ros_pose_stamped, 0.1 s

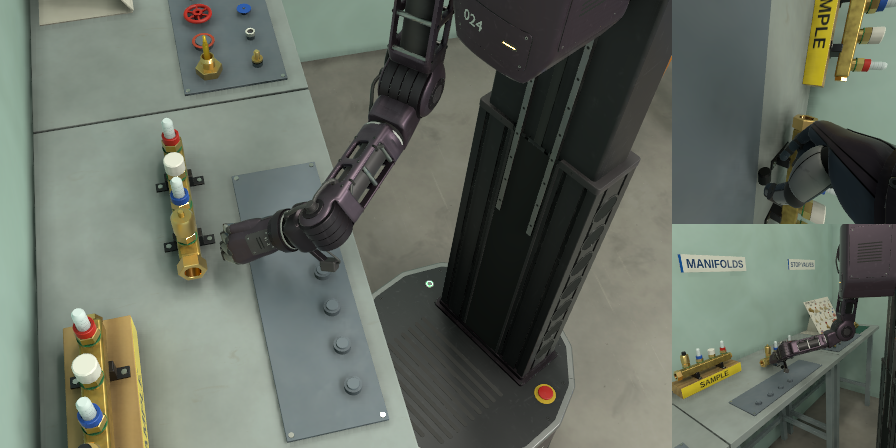R 413 -197 31, -15 -75 -64, 99 -13 -7, 21, tips 13 16 105, 13 62 105, 5 37 63, -8 34 55, -18 33 50. Base. Camera 786 499 1123, -38 -46 -80, -77 63 0
pose: {position: {x: 0.4126, y: -0.1975, z: 0.0314}, orientation: {x: 0.673, y: 0.607, z: -0.339, w: 0.255}}
gripper: {position: 0.0205}
thumb: {thumb_x: 0.0126, thumb_y: 0.0160, thumb_z: 0.1046}
index: {index_x: 0.0128, index_y: 0.0616, index_z: 0.1050}
middle: {middle_x: 0.0054, middle_y: 0.0367, middle_z: 0.0626}
ring: {ring_x: -0.0084, ring_y: 0.0336, ring_z: 0.0553}
little: {little_x: -0.0183, little_y: 0.0329, little_z: 0.0498}
base: {forward: 0.0000, left: 0.0000, turn_left: 0.000}

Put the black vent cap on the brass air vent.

pose: {position: {x: 0.4126, y: -0.1996, z: 0.0292}, orientation: {x: 0.677, y: 0.603, z: -0.341, w: 0.248}}
gripper: {position: 0.0204}
thumb: {thumb_x: 0.0125, thumb_y: 0.0161, thumb_z: 0.1046}
index: {index_x: 0.0127, index_y: 0.0618, index_z: 0.1050}
middle: {middle_x: 0.0047, middle_y: 0.0367, middle_z: 0.0622}
ring: {ring_x: -0.0084, ring_y: 0.0336, ring_z: 0.0551}
little: {little_x: -0.0182, little_y: 0.0329, little_z: 0.0496}
